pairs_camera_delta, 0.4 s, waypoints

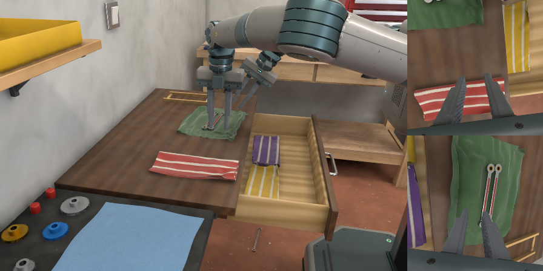R 126 -122 1239, -49 72 48, -81 -58 5, 24. L 45 -36 994, -1 89 45, 98 11 -19, 34. Base. Camera 1333, 1 -89 -45

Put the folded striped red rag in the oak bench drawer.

R: position x=+0 y=+27 z=-55 rotation rx=-0.2 ry=+0.8 rz=-6.2 grip=+5 | L: position x=-40 y=+8 z=-17 rotation rx=-0.3 ry=+1.0 rz=-2.0 | base forward=+0 left=+0 turn_left=+0.0
